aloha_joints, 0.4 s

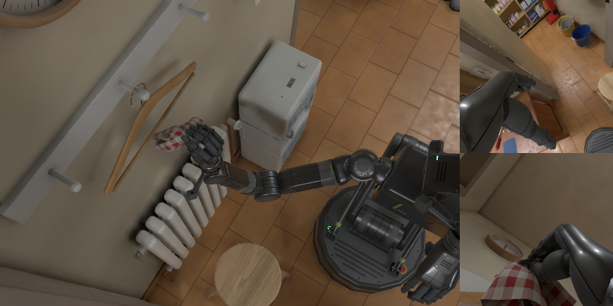R joints 69 47 22 81 5 26 -44, 374 -640 1442, 0 -64 77, 1 77 64, 0, tips 15 37 124, 21 49 125, 3 46 125, -13 47 122, -28 49 109. L joints 169 -9 -103 28 126 -115 41, 360 -27 1393, -9 0 -100, -100 0 9, 96, tips 15 12 123, 21 -106 124, 4 -106 125, -13 -107 122, -28 -104 102. Torso joints 191. Camera 661 -285 2447, -28 -22 -93, -52 85 -5
[2.958, -0.152, -1.793, 0.490, 2.192, -2.006, 0.709, 1.00, 0.015, 0.012, 0.123, 0.021, -0.106, 0.124, 0.004, -0.106, 0.125, -0.013, -0.107, 0.122, -0.028, -0.104, 0.102, 1.204, 0.821, 0.381, 1.418, 0.096, 0.456, -0.772, 0.00, 0.015, 0.037, 0.124, 0.021, 0.049, 0.125, 0.003, 0.046, 0.125, -0.013, 0.047, 0.122, -0.028, 0.049, 0.109, 0.191]

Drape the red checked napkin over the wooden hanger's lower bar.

[2.958, -0.151, -1.793, 0.491, 2.192, -2.006, 0.709, 1.00, 0.015, 0.012, 0.123, 0.021, -0.106, 0.124, 0.004, -0.106, 0.125, -0.013, -0.107, 0.122, -0.028, -0.104, 0.102, 1.166, 0.904, 0.389, 1.412, 0.179, 0.450, -0.617, 0.00, 0.018, 0.065, 0.111, 0.019, 0.032, 0.117, 0.005, 0.039, 0.121, -0.013, 0.047, 0.122, -0.028, 0.049, 0.109, 0.191]
